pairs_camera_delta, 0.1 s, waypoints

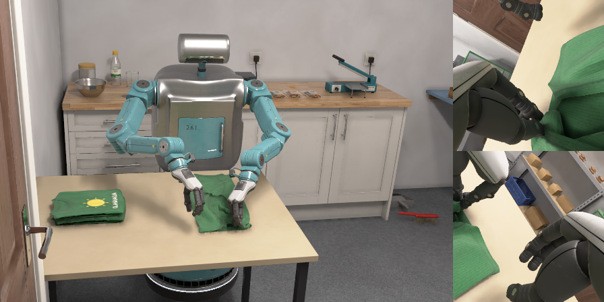R -109 192 1712, 1 98 20, 61 16 -78, 31, tips 15 24 124, 21 70 125, 4 69 126. L 38 237 1743, 5 99 12, 47 -13 87, 0, tips 14 -38 125, 22 -50 126, 4 -49 125. Base. Camera 856, 5 -94 -35

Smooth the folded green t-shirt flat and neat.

R: position x=-1 y=+0 z=+0 grip=-1 thumb thumb_x=+0 thumb_y=+0 thumb_z=+0 index index_x=+0 index_y=+0 index_z=+0 middle middle_x=+0 middle_y=+0 middle_z=+0 | L: position x=-6 y=+1 z=-4 rotation rx=-1.5 ry=+0.2 rz=+0.8 grip=+30 thumb thumb_x=+1 thumb_y=+16 thumb_z=-1 index index_x=-1 index_y=-20 index_z=+0 middle middle_x=+0 middle_y=-18 middle_z=+0 | base forward=+0 left=+0 turn_left=+0.0
